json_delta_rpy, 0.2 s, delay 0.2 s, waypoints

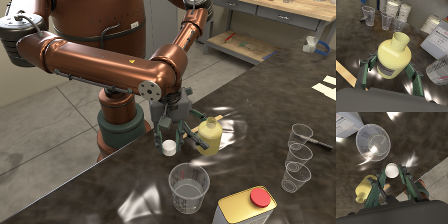R 681 -185 167, 0 0 -100, -53 -85 0, 40. L 685 4 72, 81 27 -53, 31 -95 0, 82. Camera 1006 -470 673, -57 49 -66, 66 75 -1

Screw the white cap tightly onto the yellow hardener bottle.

{"right": {"position": {"x": -1.0, "y": 63.0, "z": 12.2}, "rotation": {"roll": 0.0, "pitch": 0.1, "yaw": 21.7}, "grip": 0.23}, "left": {"position": {"x": -6.1, "y": -23.1, "z": -1.9}, "rotation": {"roll": -0.3, "pitch": -0.1, "yaw": -0.4}, "grip": 0.52}}
